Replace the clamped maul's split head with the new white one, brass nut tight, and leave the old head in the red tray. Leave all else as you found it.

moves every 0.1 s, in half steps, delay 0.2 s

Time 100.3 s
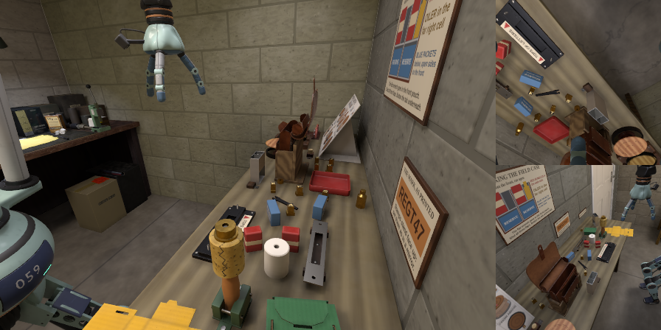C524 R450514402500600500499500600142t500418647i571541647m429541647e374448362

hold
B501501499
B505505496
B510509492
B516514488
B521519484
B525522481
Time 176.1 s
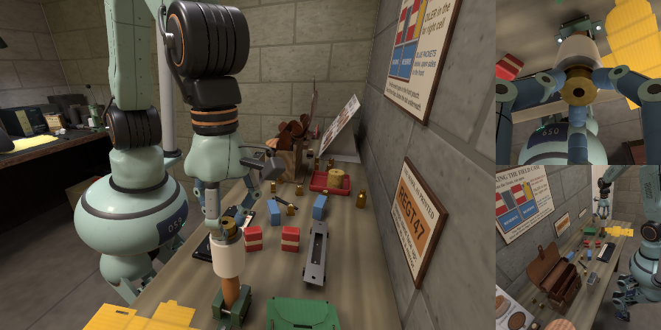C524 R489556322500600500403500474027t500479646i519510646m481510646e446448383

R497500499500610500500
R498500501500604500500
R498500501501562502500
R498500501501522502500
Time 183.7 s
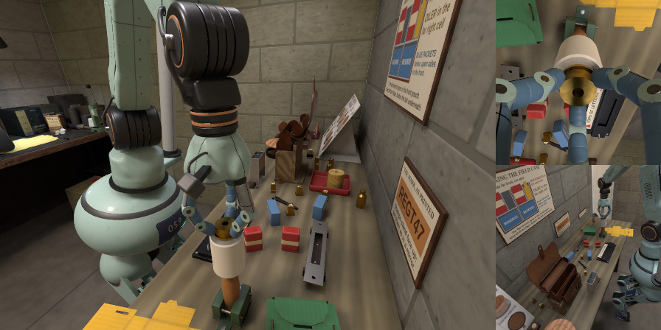C524 R489557322500600500425500566030t500477647i520511647m479511647e446449383

R500500500498410501500
R498500501500396500500m499501500
R498500501500392500500i501501500m500501500
R500500500500390500500
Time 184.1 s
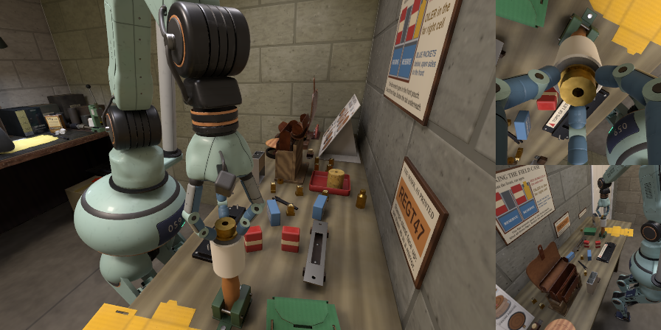C524 R489557322500600499403500523038t500473647i523513646m476513647e446449383

R500500500500390500500
R500500500500390500500
R500500500500390500500
R500500500500390500500
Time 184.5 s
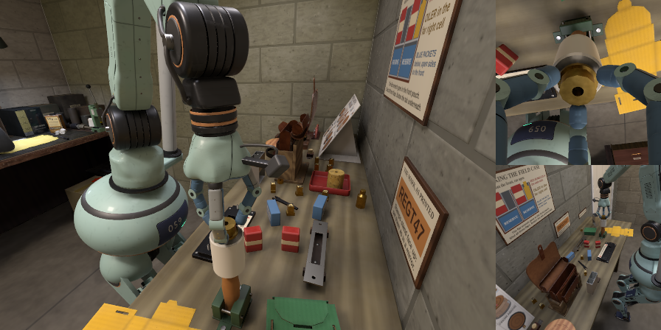C524 R488557322500600500417500444038t500473647i524513647m476513647e446449383

R500500500500390500500
R500500500500392500500
R500500500500390500500
R500500500498390501500
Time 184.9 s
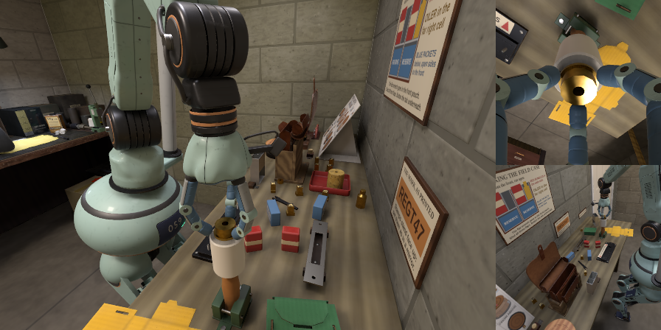C524 R488556322500600500486500401038t500473647i524513647m476513647e446449383

R500500500498392501500
R500500500500392500500
R500500500500392500500
R500500500500392500500
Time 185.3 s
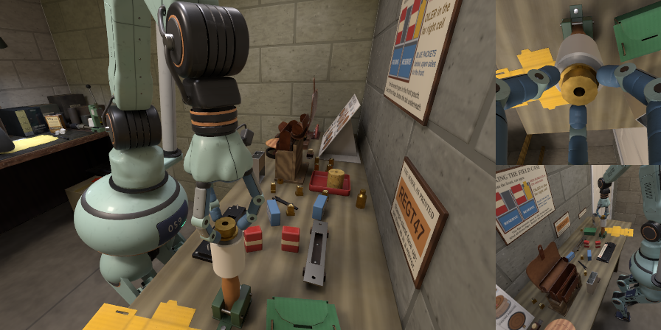C524 R488556322500600500564500423038t500473647i524514647m476513647e446448383

R500500500501390502500
R500500500501390502500
R502500499500390500500
R500500500499392498500
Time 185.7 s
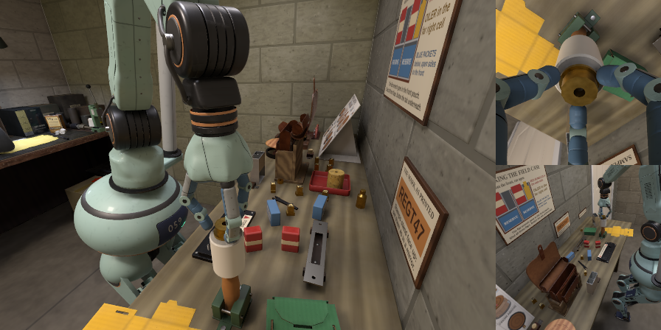C524 R488557322500600501600500496038t500473647i524514647m476513647e446449383

R500500500500392500500
R500498500498390501500
R500500500498392501500t500505500i496498500m505497500
R500500500500392500500
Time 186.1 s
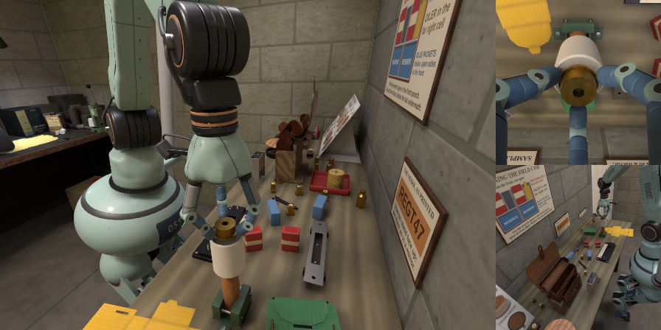C524 R488556322500600500570500571038t500473647i524514647m476513647e446449383

R500500500500400500500t500505500i496498500m505497500
R500500500500440500500t500505500i496498500
R500500500500486500500t500501500i499499500m503499499
R500500500500510500500t500507497i492495496m511496495
